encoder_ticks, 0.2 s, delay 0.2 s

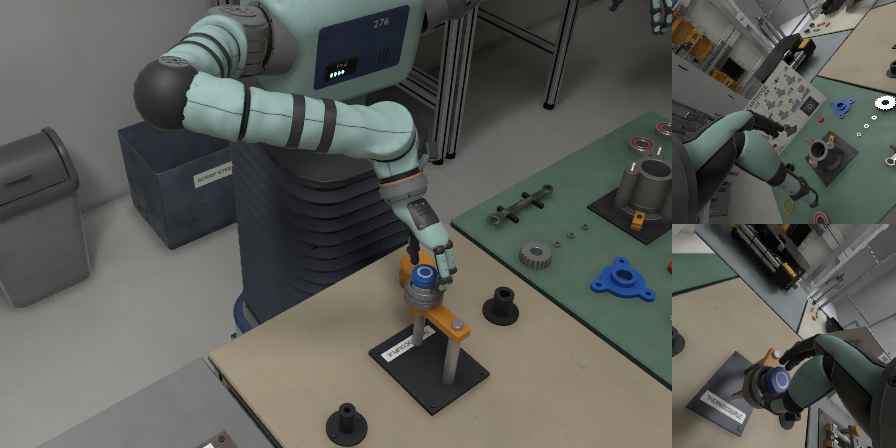R joints 104 68 -91 113 -138 75 -123, 551 -170 179, 1 0 -100, 100 0 1, 47, tips 13 10 104, 18 69 105, 4 69 105. L joints -8 95 59 121 132 -110 70, 372 389 351, 0 0 -100, -100 0 0, 81, tips 13 10 103, 18 -89 104, 3 -90 105. Torso joints 210. Base. Camera 1123 -684 925, -64 40 -66, 53 85 1
3233,2821,1015,3338,481,2907,650,47,13,10,104,18,69,105,4,69,105,1953,3134,2715,3427,3551,792,2844,81,13,10,103,18,-89,104,3,-90,105,210,0,0,2048

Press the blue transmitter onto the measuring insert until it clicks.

3234,2830,1017,3336,495,2903,638,47,13,10,104,18,69,105,4,69,105,1953,3134,2715,3427,3551,793,2844,81,13,10,103,18,-89,104,3,-90,105,210,0,0,2048
